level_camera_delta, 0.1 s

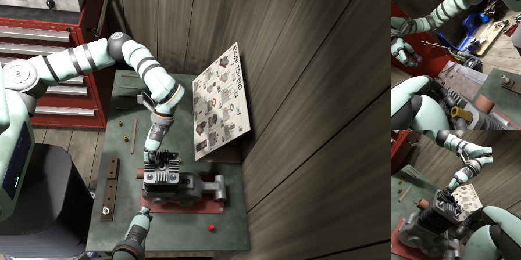R -39 716 145, 7 98 20, 34 -21 91, 14, tips 14 20 91, 14 58 92, 6 36 62. L -32 754 364, -2 100 -5, 21 5 98, 12, tips 14 -22 91, 14 -57 92, 5 -36 62. Base. Camera 1797, 11 85 52, 99 -13 0

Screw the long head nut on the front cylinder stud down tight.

R499499501500500500499t500500500i500500500m500500500 L500499503500447499501t500500500i500500500m500500501 B500500500
